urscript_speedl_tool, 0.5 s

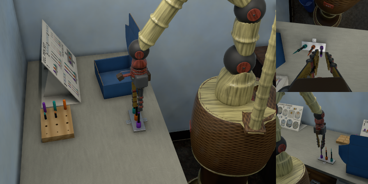R 4 1050 1265, 0 100 0, 32 0 -95, 24. Base. Camera 1193, 0 61 79, 100 0 0

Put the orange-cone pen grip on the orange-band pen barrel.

speedl(in_tool([-0.052, -0.025, -0.145, 0.01, -0.03, -0.41]), a=5)
rq_move(209)
set_base([0.000, 0.000, 0.000])
